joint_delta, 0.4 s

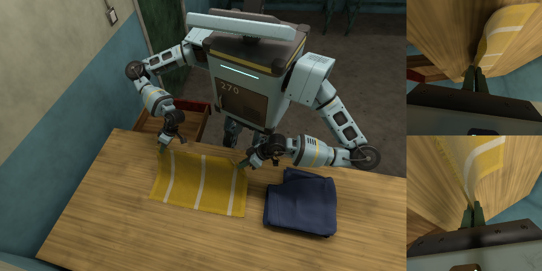R joints 83 48 -101 123 40 -87 -22, 423 -238 945, 47 -23 -85, 87 31 39, 3. L joints 27 59 -56 143 35 -55 172, 290 130 943, 40 -54 -74, 92 24 32, 5. Torso joints 520. Base. Camera 758 364 1893, -44 -41 -80, -58 81 -10

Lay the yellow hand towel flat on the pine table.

R468524475536446501537497 L399471521515405485497495 B500500500
